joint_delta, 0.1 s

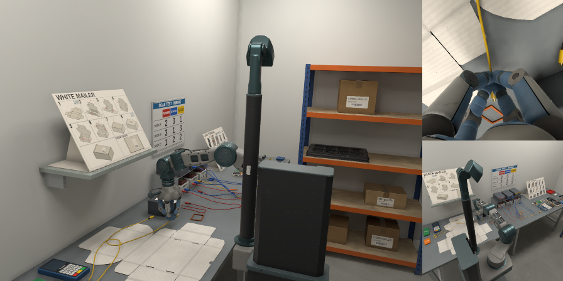R joints -27 -69 62 49 12 71 70, 184 591 50, 8 -4 -100, 96 26 6, 0, tips 0 -7 160, 10 0 159, 0 7 160, -9 0 160. Torso joints 581. Base. Camera -1210 -106 731, 92 33 -20, 35 -94 3

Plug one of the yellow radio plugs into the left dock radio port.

Rt500543463i446500443m500446440r555500440 B500500500
